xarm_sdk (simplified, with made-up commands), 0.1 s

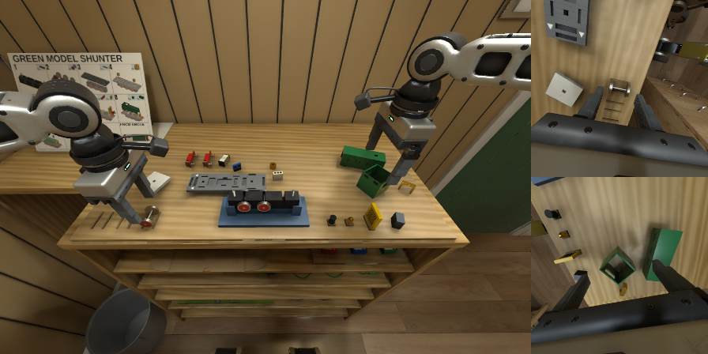R 468 -266 101, 0 -1 -100, 100 0 0, 110. L 368 257 66, 0 -1 -100, -100 -1 0, 55. Base. Head 0 45. Camera 121 0 395, 71 0 -71, 0 -100 0
right.set_servo_cartesian([467.8, -265.7, 100.9, -179.9, 0.3, 90.1])
right.set_gripper_position(850)
left.set_servo_cartesian([368.0, 257.3, 65.6, 179.8, -0.4, -89.5])
left.set_gripper_position(424)
base.move(0.0, 0.0, 0.0)
head.move(0.0, 45.0)

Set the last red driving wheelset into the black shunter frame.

right.set_servo_cartesian([467.9, -265.9, 100.6, -179.9, 0.3, 90.1])
left.set_servo_cartesian([368.3, 259.2, 65.1, 179.8, -0.2, -89.5])
